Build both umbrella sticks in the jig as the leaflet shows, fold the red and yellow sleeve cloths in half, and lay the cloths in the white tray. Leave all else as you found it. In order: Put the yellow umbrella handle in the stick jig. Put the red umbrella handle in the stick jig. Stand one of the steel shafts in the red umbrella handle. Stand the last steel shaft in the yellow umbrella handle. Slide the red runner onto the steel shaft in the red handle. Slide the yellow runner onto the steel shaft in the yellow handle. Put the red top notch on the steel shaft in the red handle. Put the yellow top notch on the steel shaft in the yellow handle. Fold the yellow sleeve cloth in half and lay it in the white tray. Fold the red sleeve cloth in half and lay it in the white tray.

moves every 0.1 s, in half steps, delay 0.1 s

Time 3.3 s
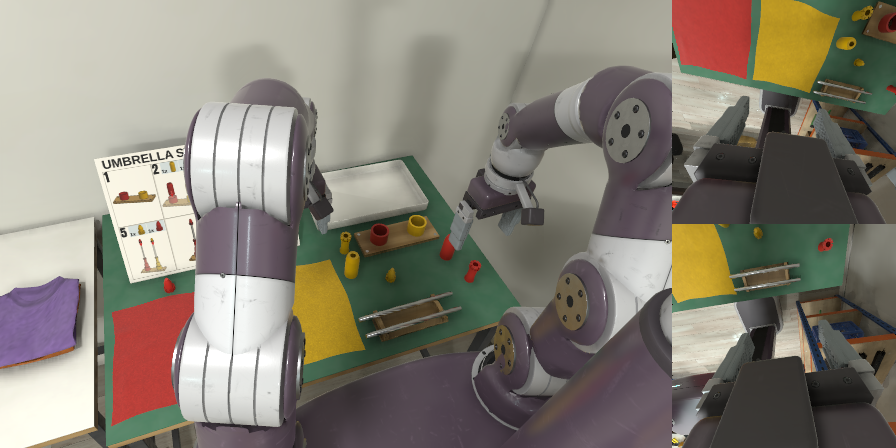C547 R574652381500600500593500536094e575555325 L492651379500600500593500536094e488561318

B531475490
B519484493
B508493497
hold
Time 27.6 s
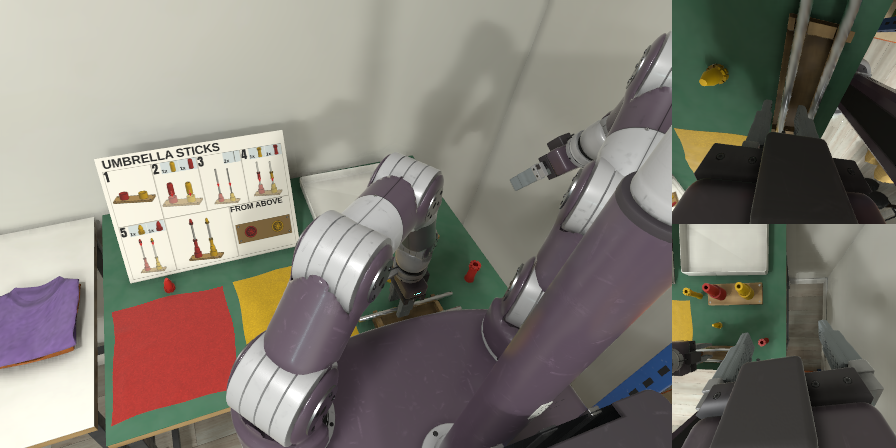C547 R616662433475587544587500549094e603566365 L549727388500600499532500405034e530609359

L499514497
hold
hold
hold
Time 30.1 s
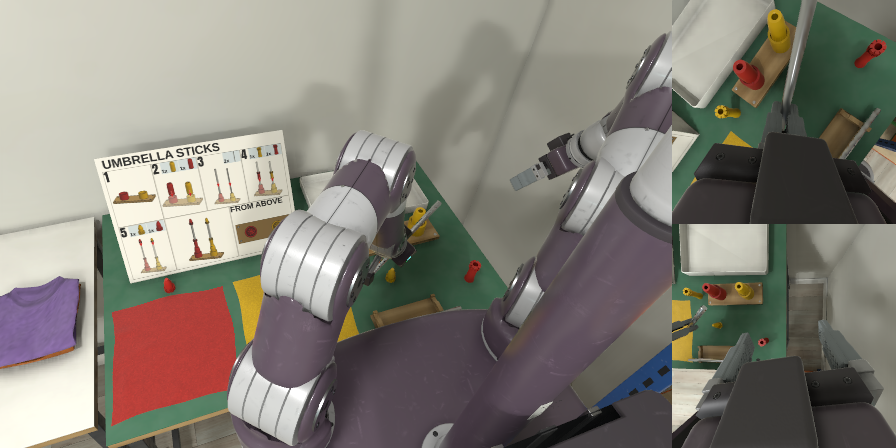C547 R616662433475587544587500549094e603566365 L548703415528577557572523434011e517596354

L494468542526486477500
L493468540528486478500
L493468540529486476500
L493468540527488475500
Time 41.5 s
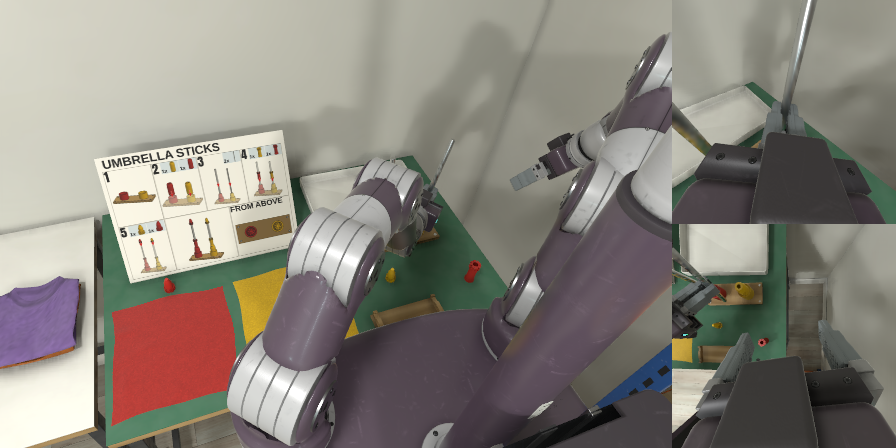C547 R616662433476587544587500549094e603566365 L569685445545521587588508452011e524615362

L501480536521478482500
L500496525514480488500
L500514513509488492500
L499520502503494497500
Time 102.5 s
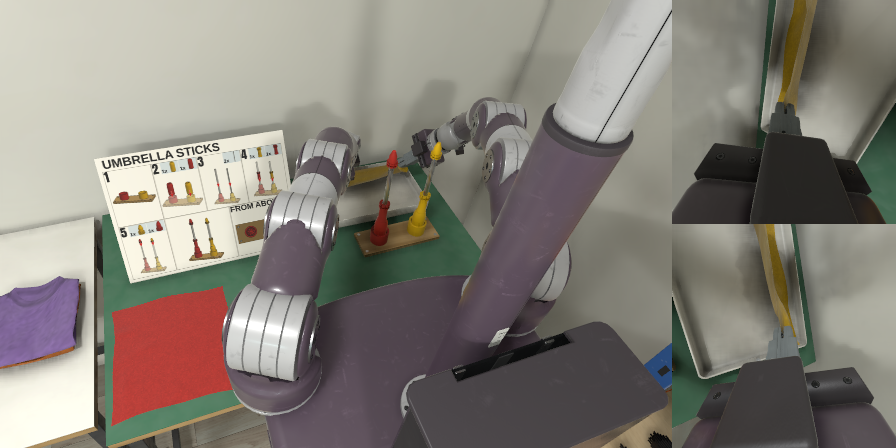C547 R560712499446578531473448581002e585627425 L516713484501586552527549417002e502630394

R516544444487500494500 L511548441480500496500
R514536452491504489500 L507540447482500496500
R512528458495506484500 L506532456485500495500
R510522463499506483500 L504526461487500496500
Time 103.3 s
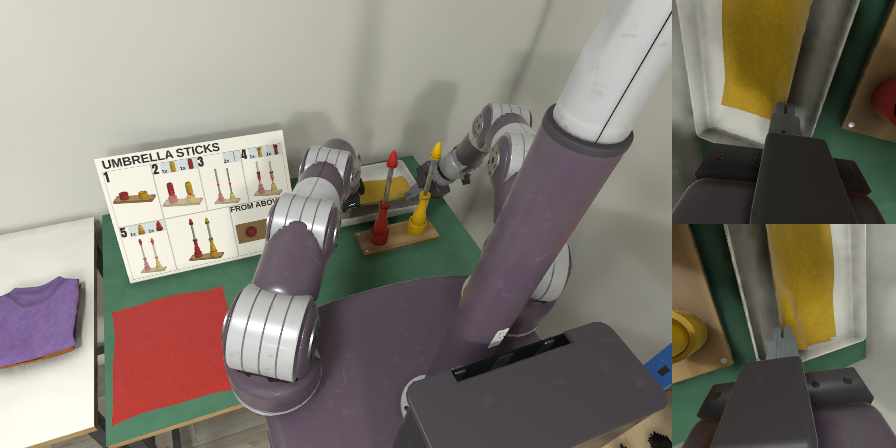C547 R565726482455586526471459587002e586625422 L521728468508594532530528409002e504633394

R499496497501500498500
hold
hold
R499498497500500500528 L496500494500500500528
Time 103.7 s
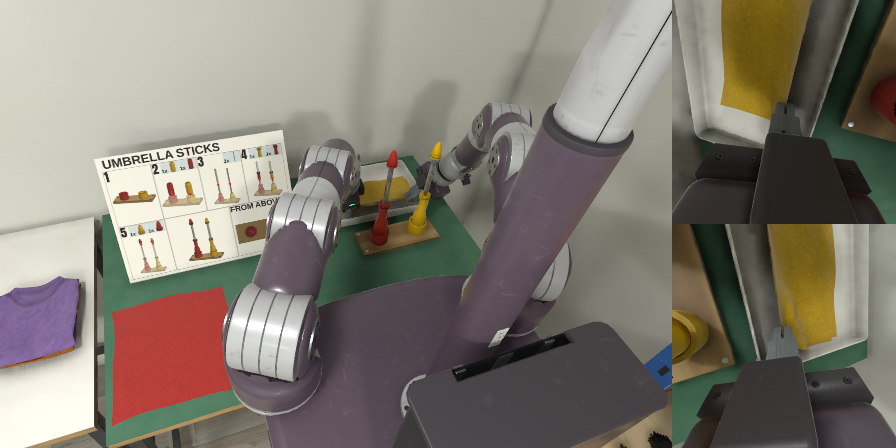C547 R565727482456586526471459587002e585625422 L521728468508595531530528409002e504633394

hold
hold
L497498497
R499496496 L497498495
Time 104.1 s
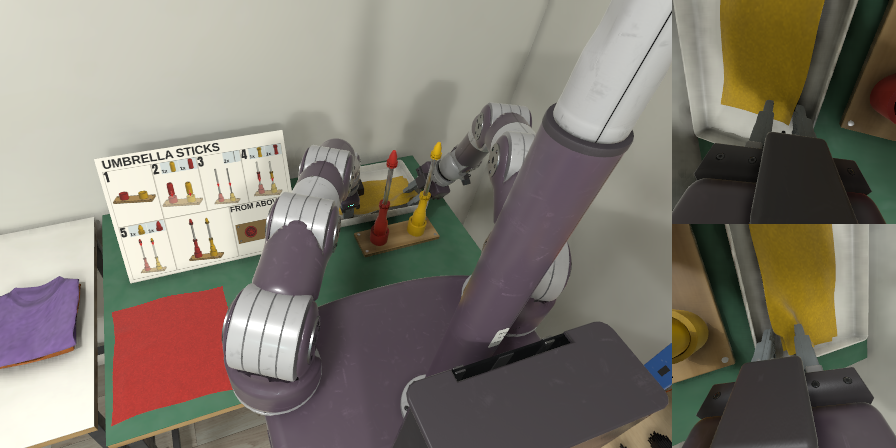C547 R565727482456586526471459587030e585625422 L521728467508595531530528409030e503633394

R504496489 L500498487
R506498481 L502500480
R504500482500502500500 L502500482
hold
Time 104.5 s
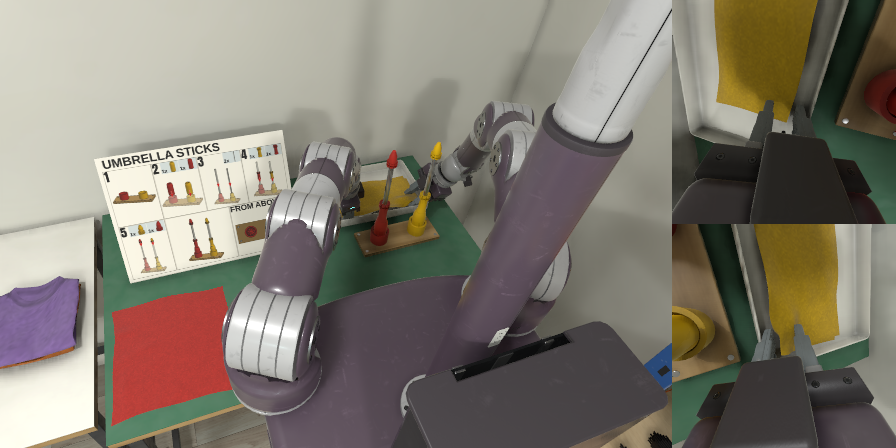C547 R566726480456586526471459587029e586624421 L521729465508595532530528409030e504631394

R499500496
hold
hold
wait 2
L497496495
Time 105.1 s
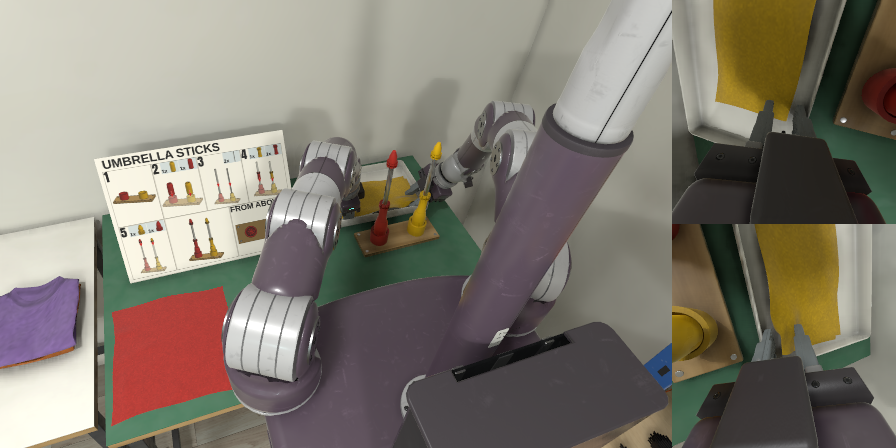C547 R566726480456586526472459587029e586624421 L521729465508595531530528409030e504630394

hold
hold
hold
R497472503498498499500 L497472503500498500500
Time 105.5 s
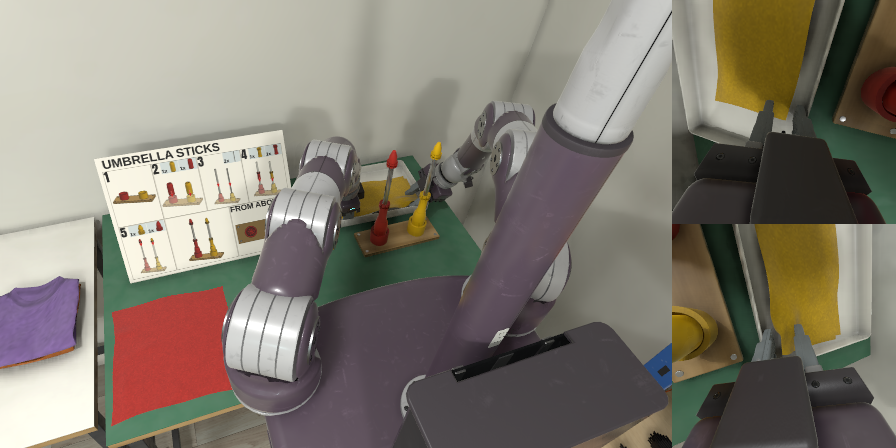C547 R566726480456586526472459587029e586624421 L521728464508595531530528409030e504630394

R493446508495498496500 L495444509
R492426512492500493500 L494426511
R490418511487502487500 L492418510
R486414510490504478500 L489414507
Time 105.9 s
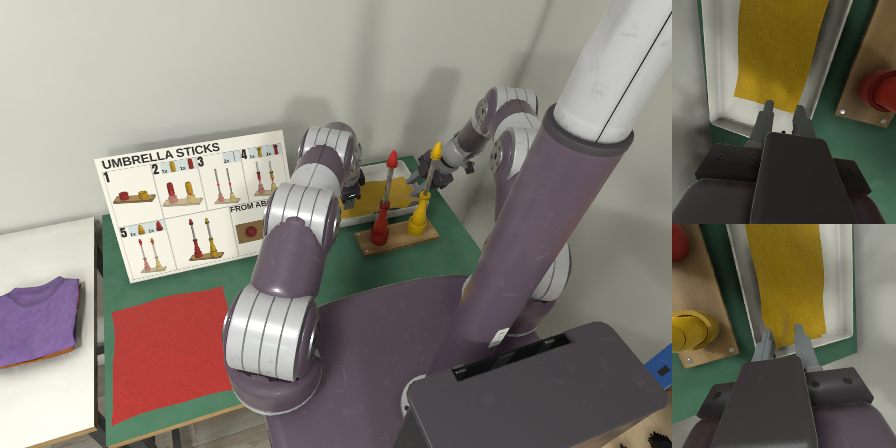C547 R565715482459589522470465589030e585616421 L520717467508595532531528409030e503623393

R483412507497508470500 L487410506
R482412505504510468500 L486412504
R480412502508508469500 L485410501
R474406502506506475500 L480406498497500501500
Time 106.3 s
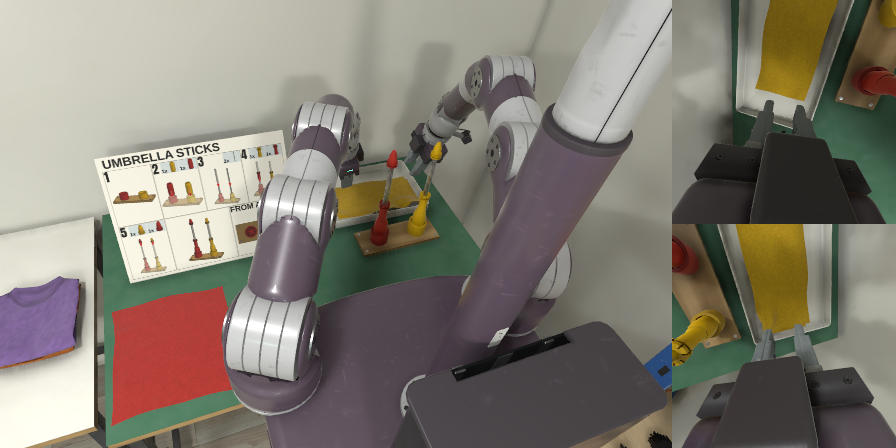C547 R562698483480595523469472591030e576600418 L518698468508595532531528409030e501610391

R466404495504504482500 L469406492497498503500
R446422480501502490500 L446424478497496509500
R425444465497502495500 L426448463494496517500
R413472452489502496500 L413476452491496520500
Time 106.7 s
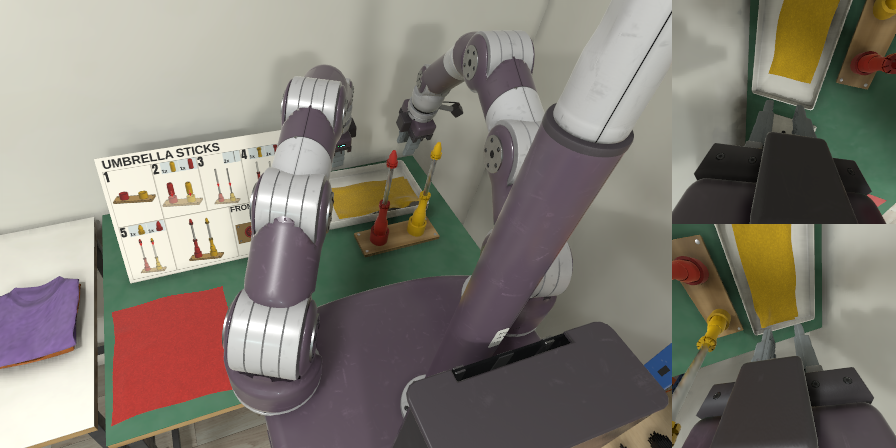C547 R553681480491596525469473591030e568587410 L509681466503595530531528409030e498597387

R408496447483500494500 L410498447492496518500
R407510444483500494500 L407510444494496513500
R407512444489500496500 L407512442
R407510442492500499500 L407512442492500499500
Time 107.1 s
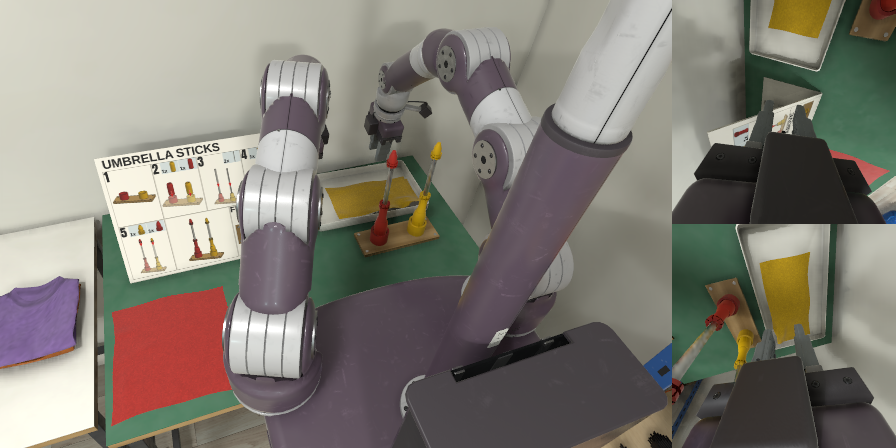C547 R534680470495599515469484594030e557585407 L489680455492596526530527409030e492588382

R408508440 L410510441486500498500
R407510442 L409512443482500496500
R409510443 L409512443483500494500
R409512443 L409512443489500496500
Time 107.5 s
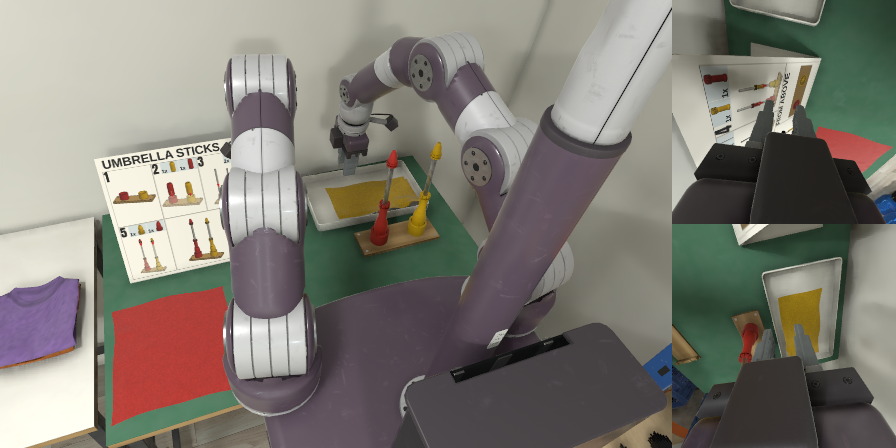C547 R514682458496599513469486594030e546585402 L470683443495598517531518406030e481584379

R410512441 L411512443494500500500
R415512438 L414514440492500499500
R421514434 L421518434488500498500
R424520429499502502500 L426522429484500497500
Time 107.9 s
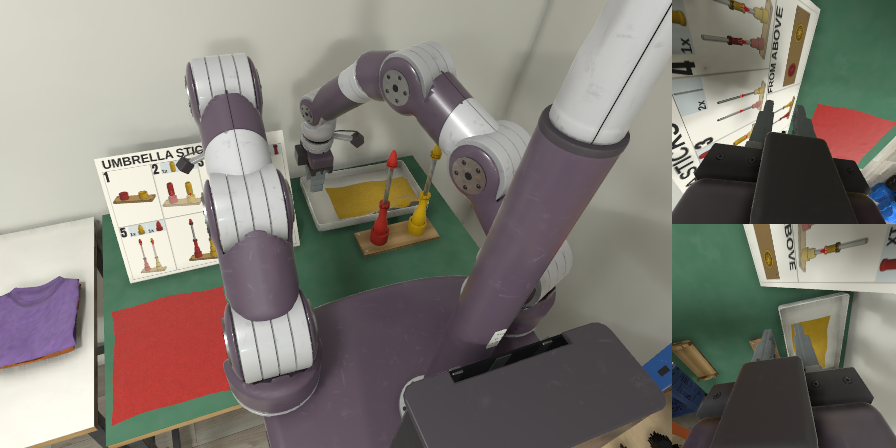C547 R496685445496599513469486594030e535587396 L451686431497599510531511405030e470583375

R430526424 L430526424482502496500
R438528421 L438528421487502496500
R446530415 L445530417
R453534411494500498500 L453532413497500501500
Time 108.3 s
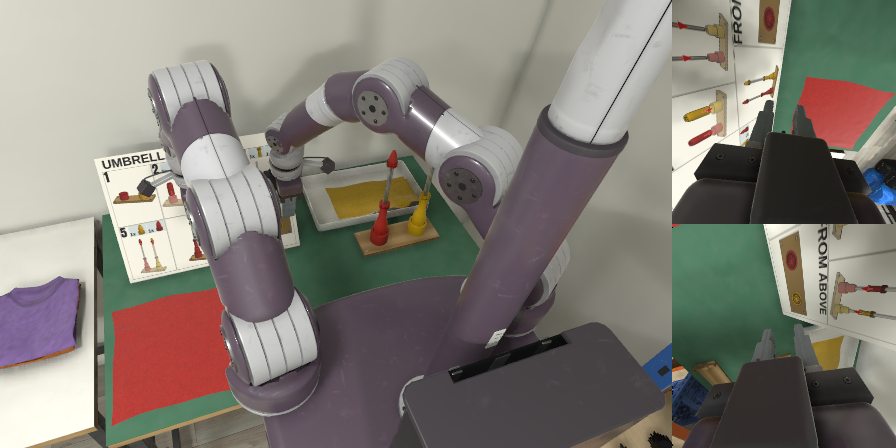C547 R481691429496599513470486594030e526590389 L436692415501600501530500405030e459585372

R458536410489500496500 L457534412
R458538410484500497500 L460536411
R460540409482500496500 L460538411
R460538409486502498500 L460536411
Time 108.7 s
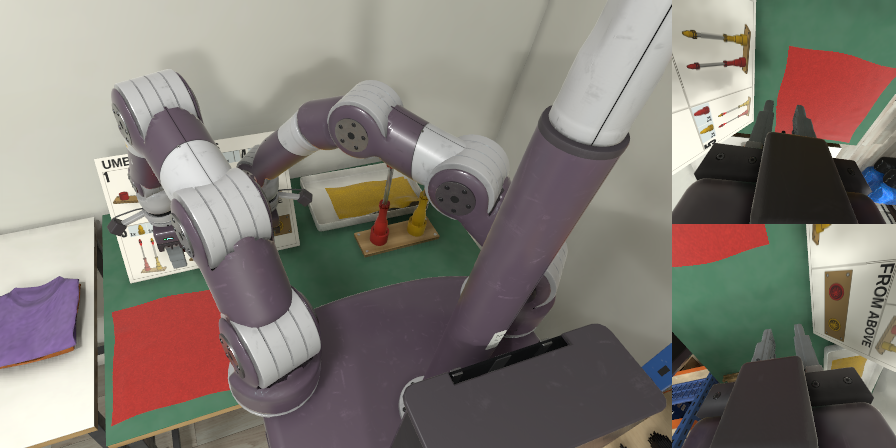C547 R471700410499600505470495595030e517596382 L426700396501600500530500405030e451585365

R462538410 L460536409
R462536410 L460536409
R460536411497500501500 L462536412499502502500
R459540413 L460538415
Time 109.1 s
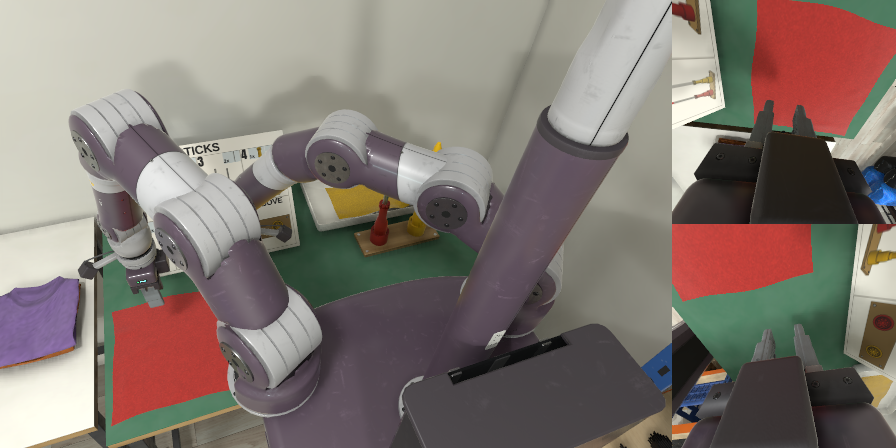C547 R462708390501600501471499596030e509603373 L417709377501600500530500404030e441588357

R461544420 L459544419
R463552433 L461552432
R465558446 L465558446
R472550463 L472550463
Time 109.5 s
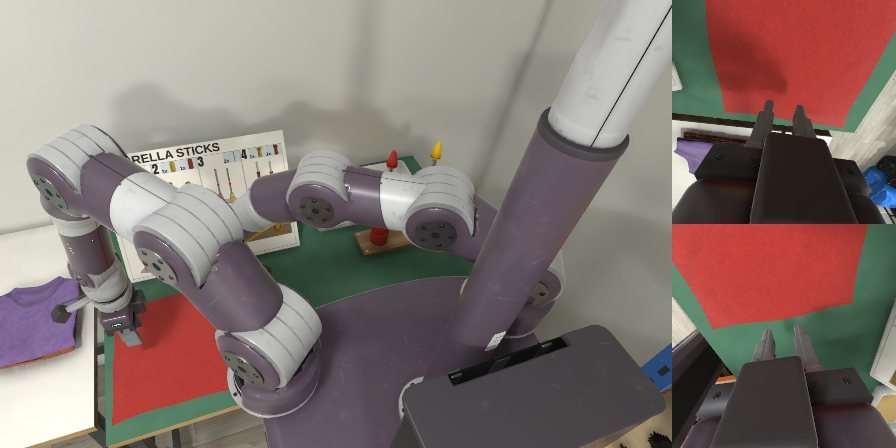C547 R453719374501600500471500596030e503613364 L408719361501600500529500404030e431595349

R482540477 L482538477
R492520491 L493520489
L499506496
hold
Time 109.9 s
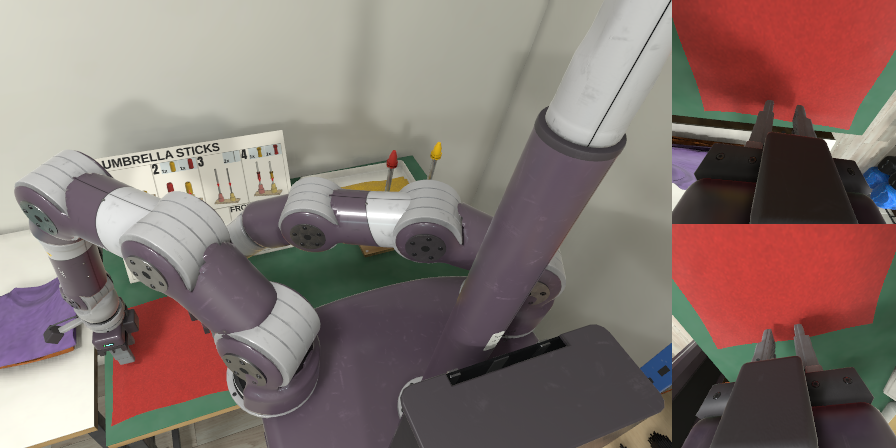C547 R449726370501600500471500596030e500623361 L404726357500600500529500404030e425603346

hold
R501498498
hold
L502498501
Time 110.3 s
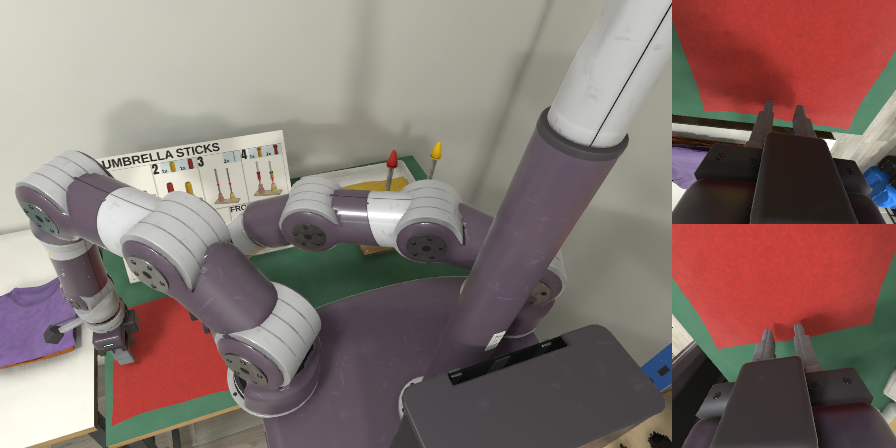C547 R449726370501600500471500596030e500623361 L404726357500600500529500404030e425603346

L503498503
hold
hold
hold
R497514503500502500516 L496514499500500500516
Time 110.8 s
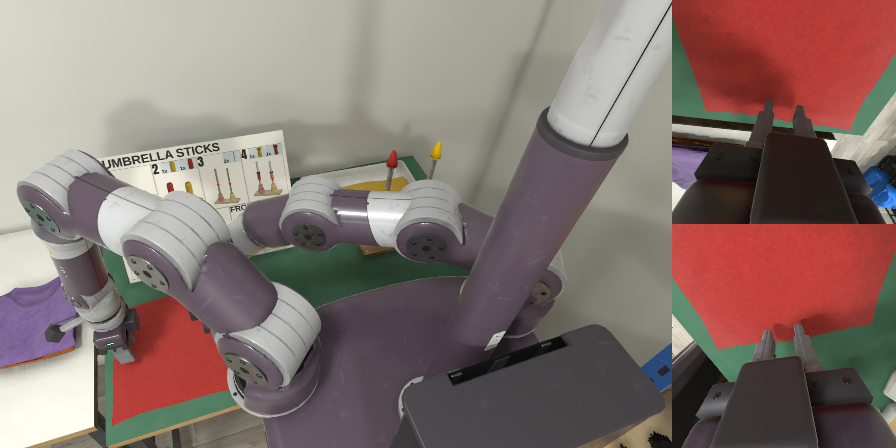C547 R449726370501600500471500596030e500623361 L404727357500600499529500404030e425603347

R491528508 L491528501
R492528506 L491528501
R497518503 L496518499
R502514501 L503514499
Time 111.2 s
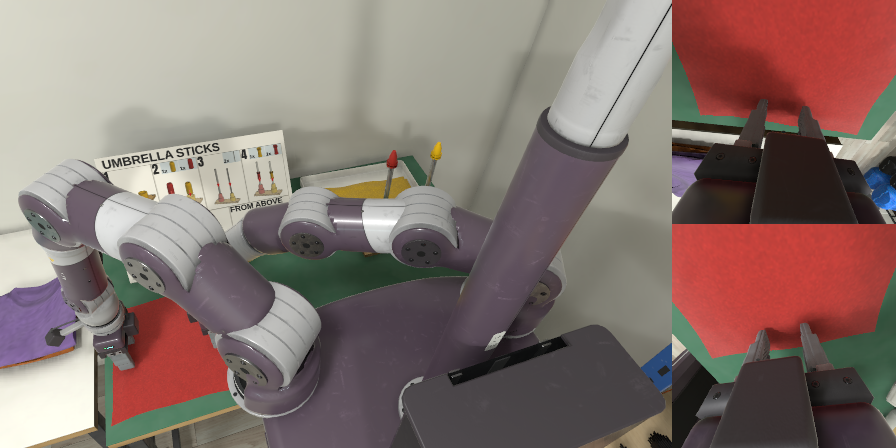C547 R447730371501600500471501596046e499629361 L402731358500600499529499404046e424608347

R503510499 L503510499
R503512499 L503508499
R503512499500498500500
hold
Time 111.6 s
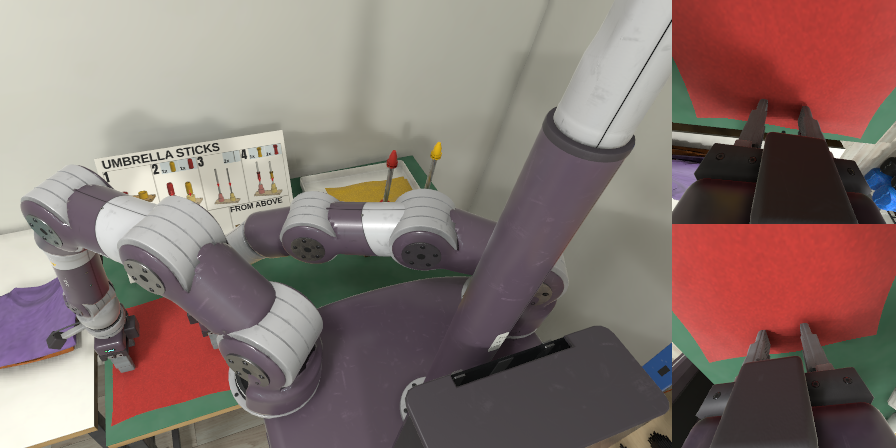C547 R447732372500600500472500596045e499631362 L402733358499600500529500404046e423610347

hold
R504510499500500500492 L502506501498500499492
R504508499
R504506499500500500492
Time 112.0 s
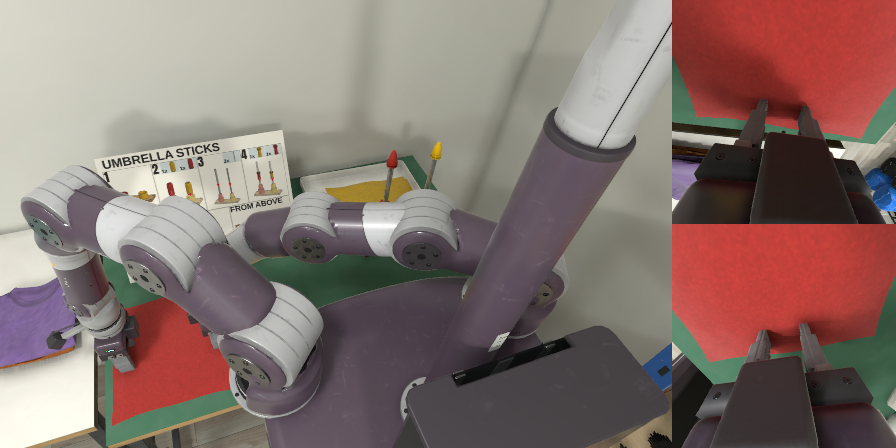C547 R447732371500600500471500596039e499631362 L402733358499600500529500404044e423610347

L503506497500500500492
R504506499500500500492 L503504497
R504504499 L503504497498500499492
R504504499500500500492 L505502497
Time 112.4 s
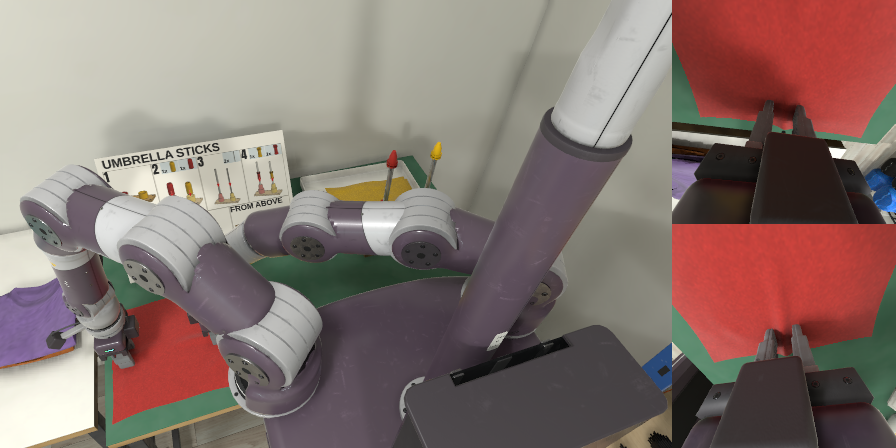C547 R447732371500600500471500596024e499630362 L402733358499600500529501404030e423610347

R504502499 L503500499500500500492
R504502499500500500493
L503500499500500500494
R504502499500500500496
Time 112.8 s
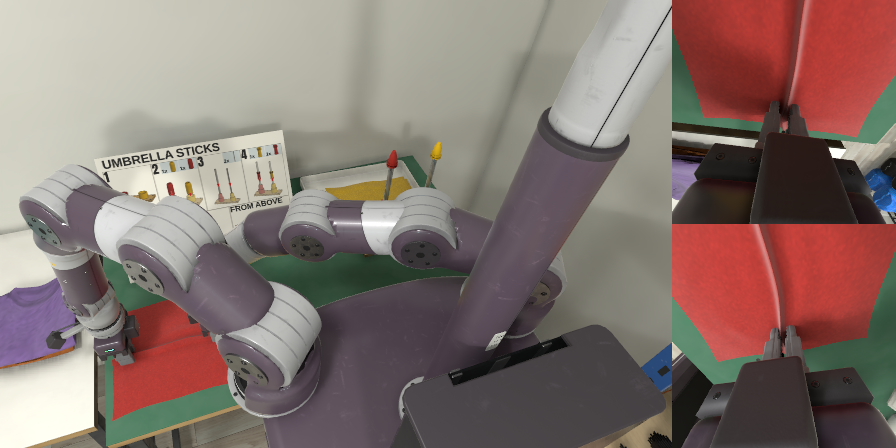C547 R447732372500600500471500596010e499630362 L402733358500600500529500404016e423610347

L503500499498500499497
R503502499501500498497
L503500499500500500497
R504502499500500500500
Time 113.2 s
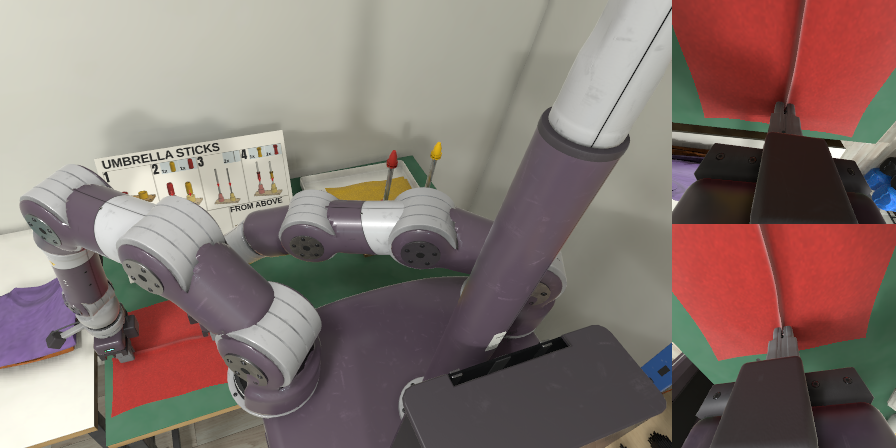C547 R447732371500600500471500596002e499630361 L402733358500600500529500404003e423610347

hold
hold
R504476493499500504500 L505474491
R506448487498500508500 L507448485
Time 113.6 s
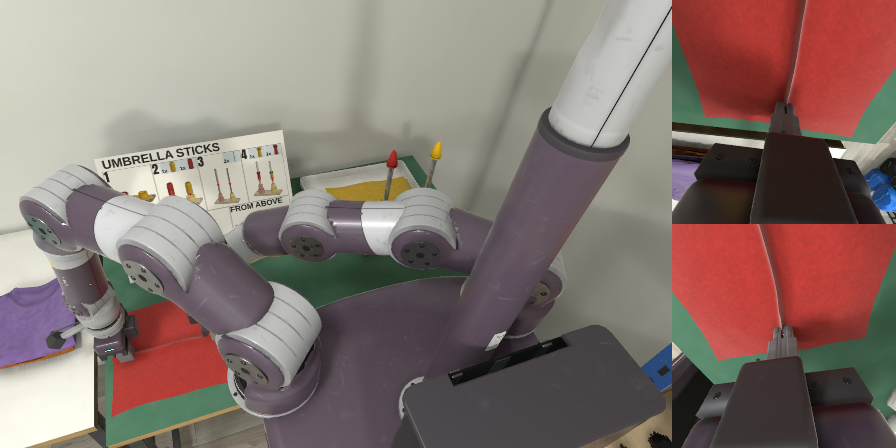C547 R447732371500600500471500596002e499630362 L402733358500600500529500404002e423610347

R509424480494500517500 L508428482
R511416474492500525500 L512422477
R512416470490500530500 L512420470
R513418466490500530500 L511422466
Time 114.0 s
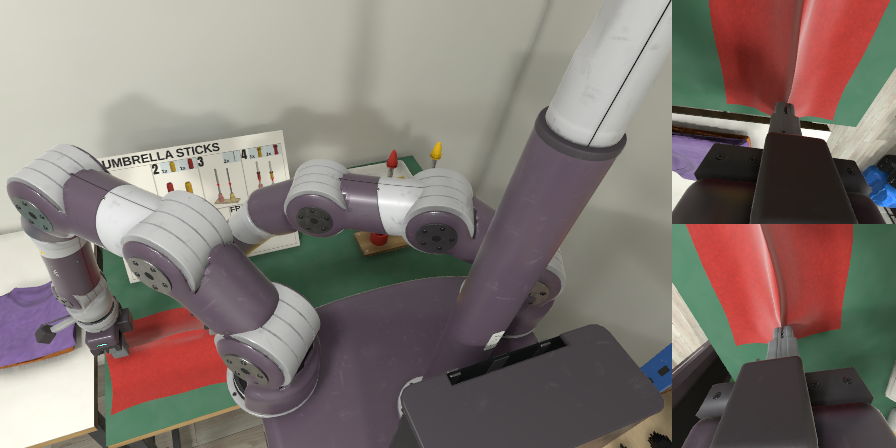C547 R448718368487599496471500596002e503612361 L403720354499600500529500404002e427597343

R514418463492500525500 L513422460
R515422461494500517500 L514424458
R514460471 L510460470
R508504490 L504504489
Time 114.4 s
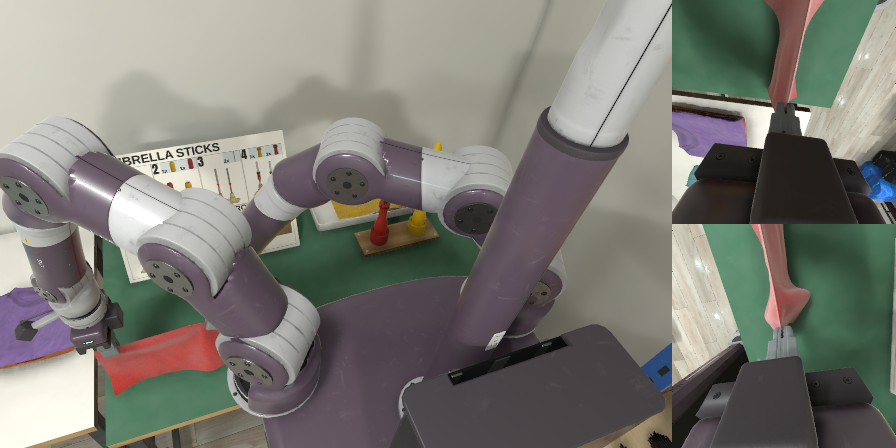C547 R451701360468594491471499596002e513594358 L406703346499600500529500404002e434583335

R496538520500500494500 L492538516
R488556542502500488500 L484552541
R484558554505500485500 L484554556
R485552558506500483500 L483550560
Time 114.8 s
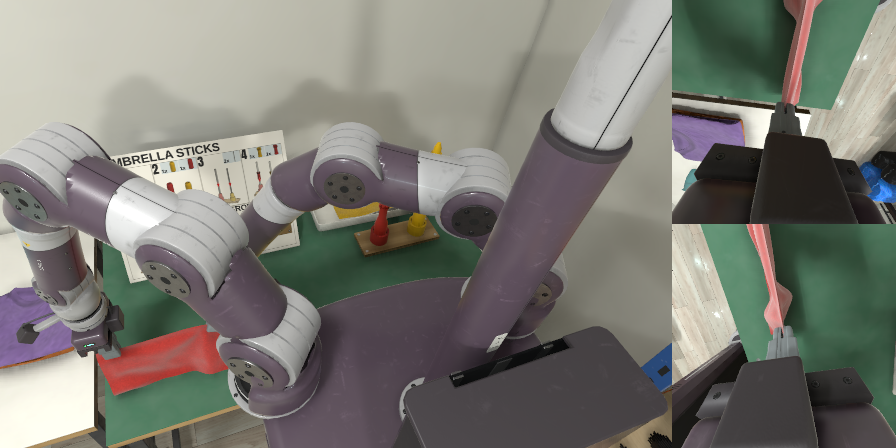C547 R450707362473596491471501596002e510599360 L405709349501600499529499404002e431588338

R488550561506500487500 L485546558
R486550561505500491500 L485546558
R486546556 L484542556
R487542553 L485540552
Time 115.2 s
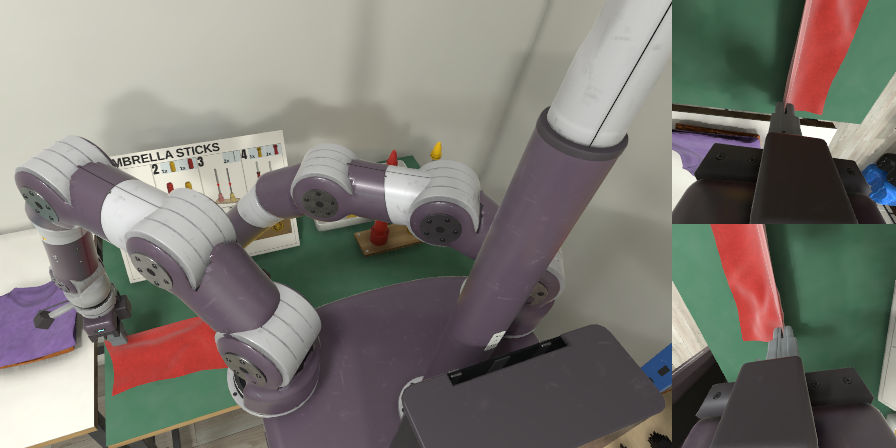C547 R446718375483598494471501596002e504613366 L401720361500600499529499404002e427599348

R489536545 L488534544
R493530535 L490528537
R494526530 L492522531
R496522526 L494518525
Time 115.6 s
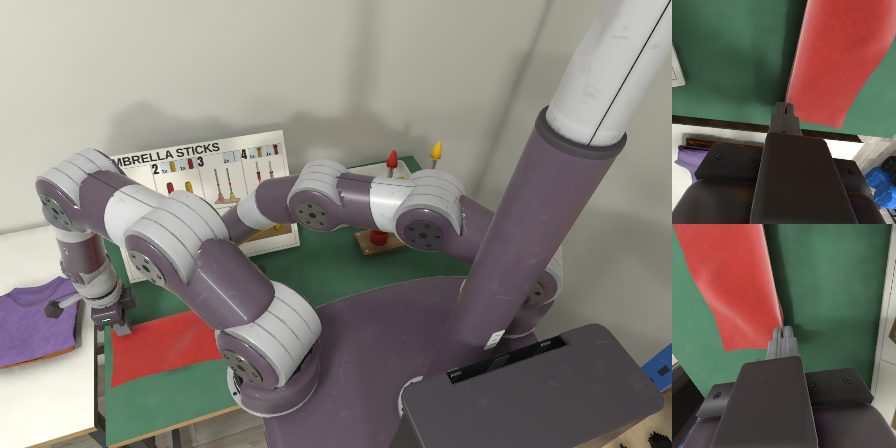C547 R443726385483598494471500596002e503624371 L398728371500600499529499404002e426609354

R499512516 L496510513
hold
hold
R503498499 L503498499
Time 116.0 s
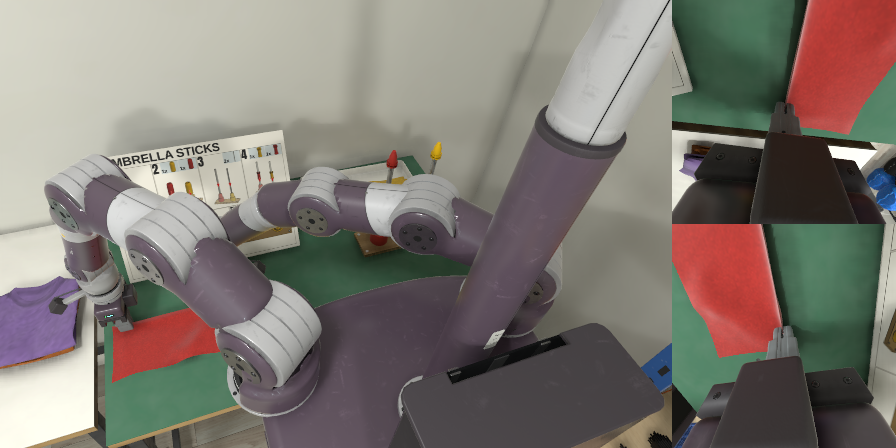C547 R442729389483598495471500596002e503629373 L397731375500600500529500404002e425612356

hold
hold
R504472493 L502470492
R506442487 L506442487
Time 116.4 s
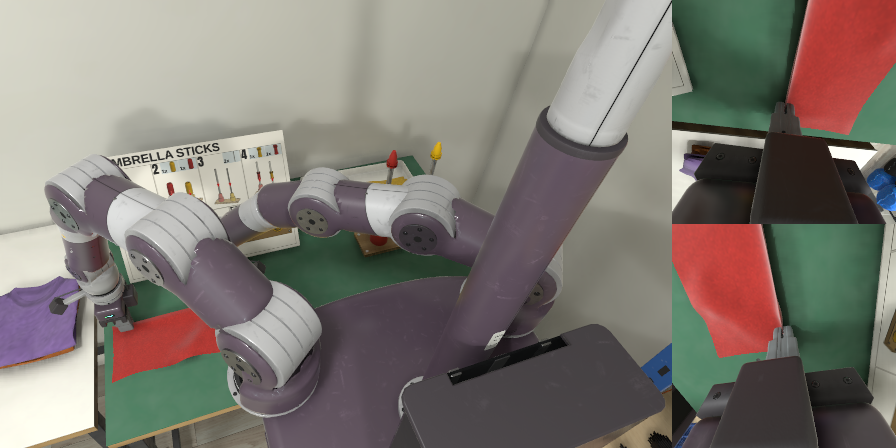C547 R442729388483598495471500596002e503629373 L397731375500600500529500404002e425613356

R509420484501500498500 L509420484
R513410485 L511410485
R517402493 L517400493
R522398503 L523398501
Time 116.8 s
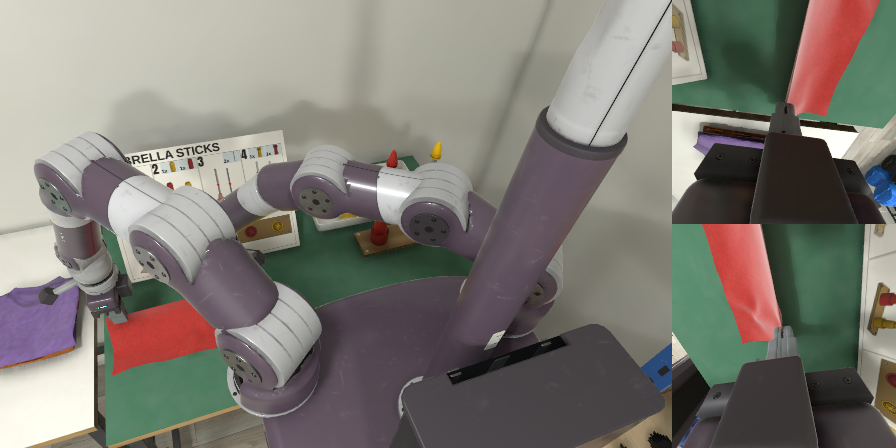C547 R443714386483598495471499596002e504615371 L399716372499600500529501404002e429599352

R533400515 L532400513
R542406524 L542406524
R555422539504500495500 L557422538
R567440553509500490500 L567440552
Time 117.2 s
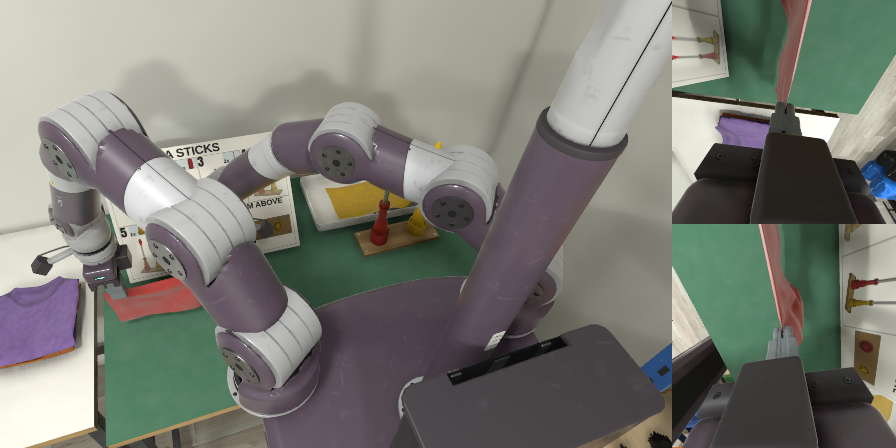C547 R450694388483598495471500596002e512596371 L405696375499600500529500404002e440583350

R572458562517500487500 L573456560
R576470565523500482500 L576468563
R579474566522500484500 L580474564
R579474566516500489500 L580474564
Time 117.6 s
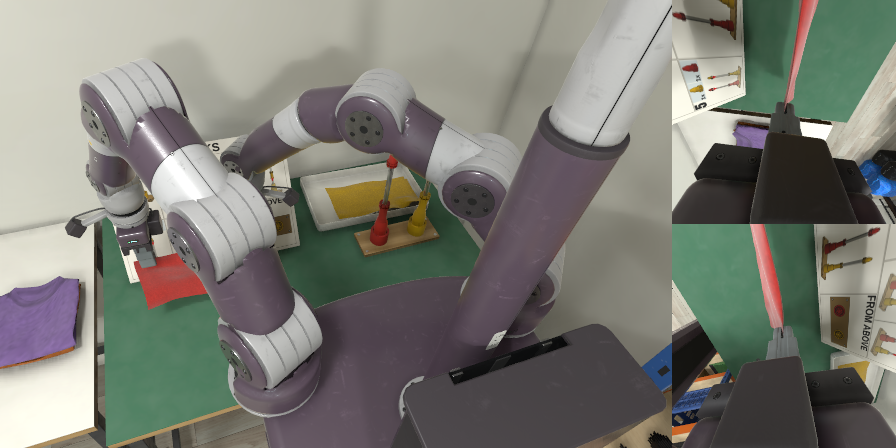C547 R464684401491599506471492595002e520586374 L419686387499600500529500404002e451576354

R581474569 L581474567
R582474571 L582474569501498498500
R582474571 L583474567
R581474569 L581474567503500499500
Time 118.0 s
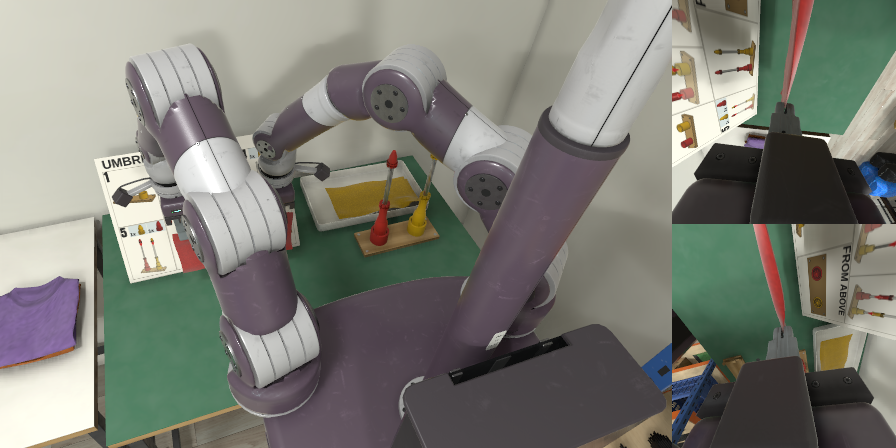C547 R481679415495599513470486594002e529579378 L436681401499600500530500405002e461574360

R579474568 L579474566508500501500
R581474569 L579474566514500502500
R581474569 L579472566516500503500
R581474569 L579472566517500506500
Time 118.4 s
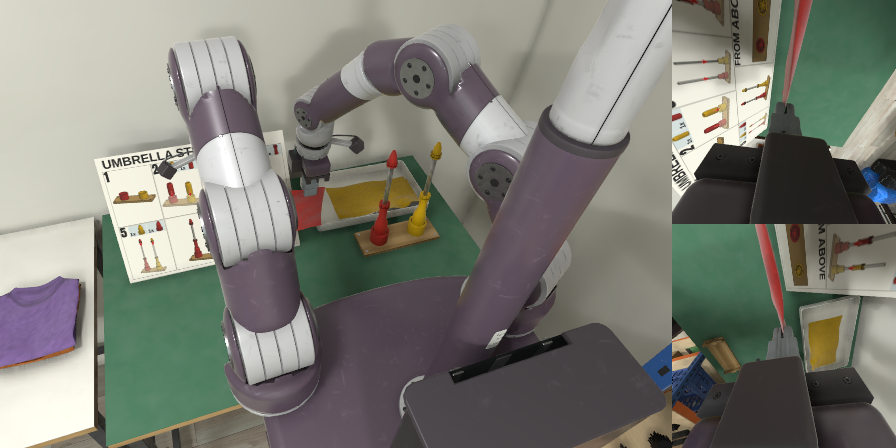C547 R498674430495599512470487594002e539575384 L453676416498600504530505405002e471572363

R580474571503500499500 L581474567515500505500
R579474568 L581474567514500502500
R581474569506500500500 L579472568518500504500
R581474569512500502500 L579472568522500505500
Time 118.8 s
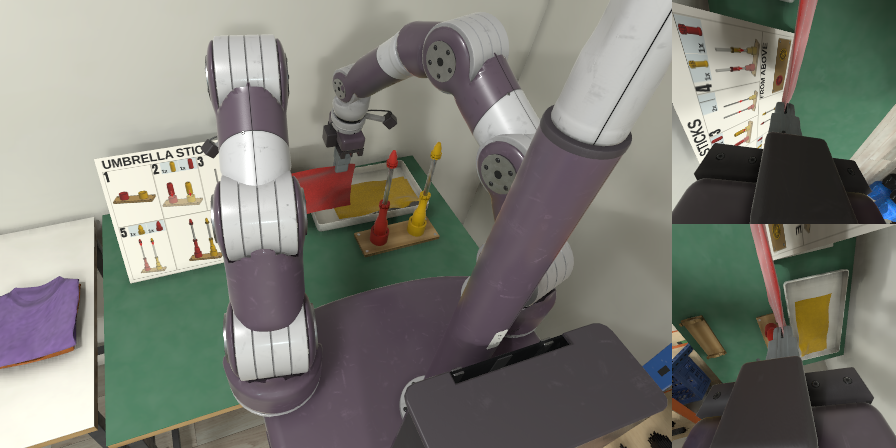C547 R515668445495599513470486594002e549573389 L470670430494599515530516406002e480572366

R581474569518500504500 L579474566518500504500
R579472568520500504500 L579474566513500504500
R579476568514500502500 L579476568515500505500
R576480571508500501500 L576478569521500507500
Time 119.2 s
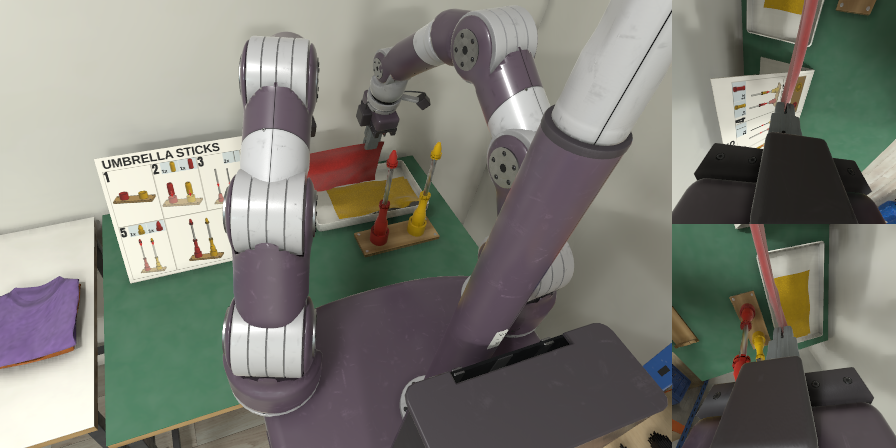C547 R531663459492597523470476592002e558571392 L487665445491596526529528409002e489574370

R570488576508500501500 L570486576523500506500
R566496581514500502500 L564498582525500506500
R555514588518500504500 L553514587525500508500
R542528590520502504500 L541528592523500507500
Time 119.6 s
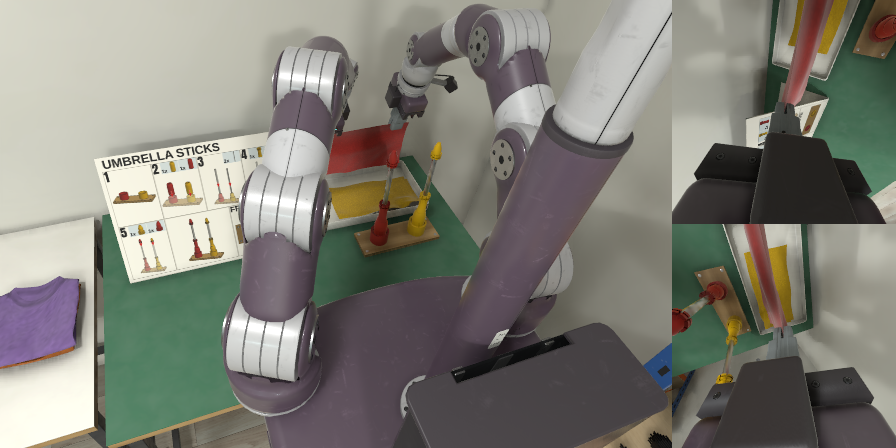C547 R547661476489595529470469590002e565575399 L502662461487591540528542414002e498581376

R526542588516502503500 L525544590519500506500
R514552587510500501500 L512554586518500504500
R505560582510500501500 L502560583523500506500
R500560578514502502500 L497560579531502508500
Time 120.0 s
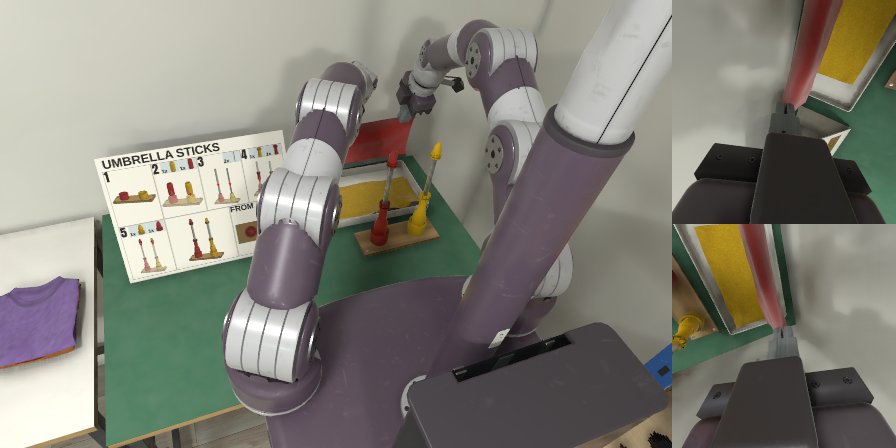C547 R554670495487592537471461587002e568588412 L509671481483584551526554420002e503600387

R499560573518502504500 L498558575534506505500
R501560568517500506500 L498560569532510500500
R501564547 L500562546523512493500
R502568520499500502500 L500566519514514490500
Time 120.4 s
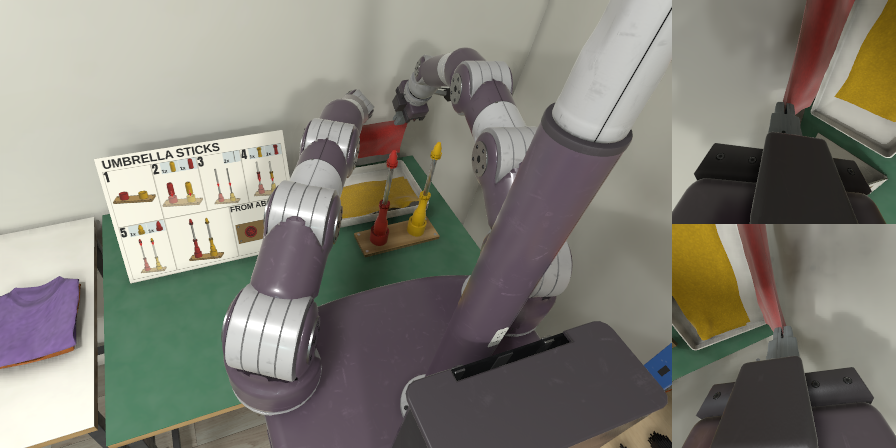C547 R554683512484588545472452583002e569607422 L510684497483571568522570432002e504621393

R506564487491498503500 L502566488503510491500
R511562461484494510500 L508564463492506491500
R516556446484490518500 L514558446482504490500
R517552440484486524500 L516554438474502489500
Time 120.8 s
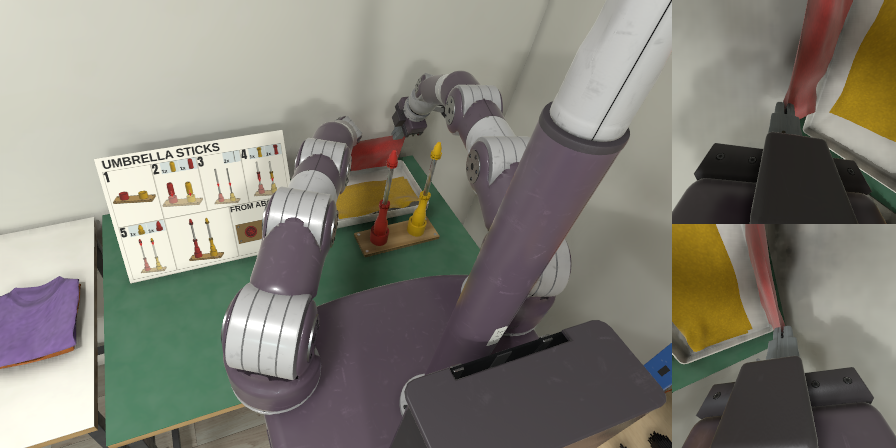C547 R556698512480590539472456585002e571619425 L511698498494570571522571433002e502629394

R518548439487486527500 L515554435468500489500
R518548439489488528500 L515558435464500488500
R518548439492490525500 L516558434464500488500
R520548439494492519500 L516556434466500489500
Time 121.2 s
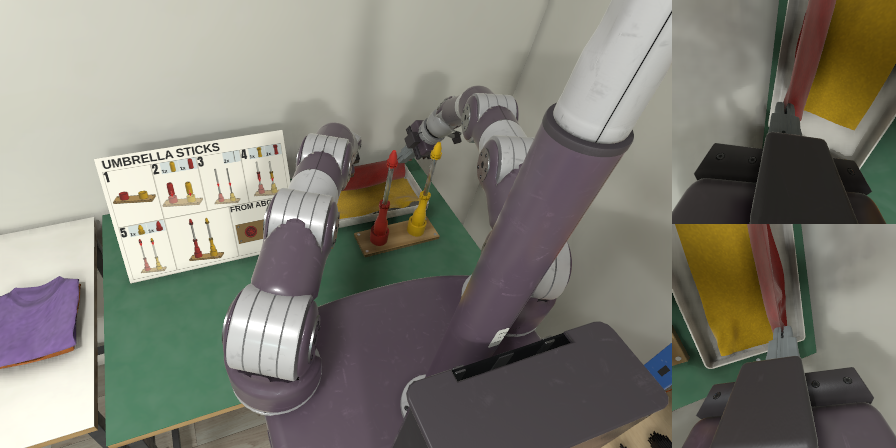C547 R559709500460587528471459587002e580623425 L515710486500584555527553419002e502627394

R519542443496494513500 L514548439472500491500
R517534449 L511542447477500493500
R515528454498500499500 L509534453482500496500
R512524456500502494500 L506528456488500498500
